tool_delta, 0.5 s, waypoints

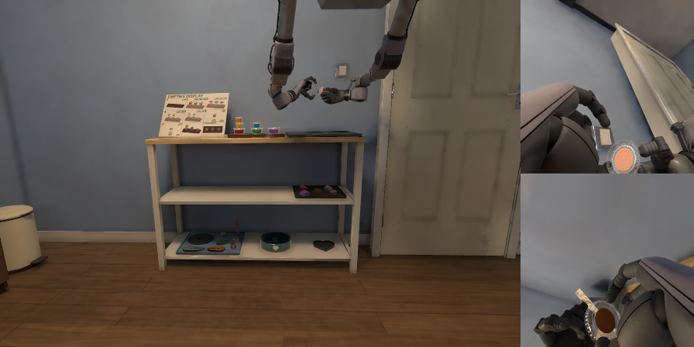R 341 -139 1615, -93 -19 -32, -36 21 91, 24, tips 15 21 109, 24 76 110, 5 44 64, -12 43 57, -28 40 52. L 309 -146 1605, 93 18 33, -9 96 -26, 36, tips 15 -11 114, 24 -81 115, 5 -44 74, -11 -40 66, -27 -38 59. Base. Camera 913, 0 20 98, 100 2 0

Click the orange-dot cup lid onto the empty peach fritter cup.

R500499494504485493485t503524491i498478490m500500500r500500500l500500500 L500501487489497498501t500500500i500500500m500500500r500500500l500500500 B500500500
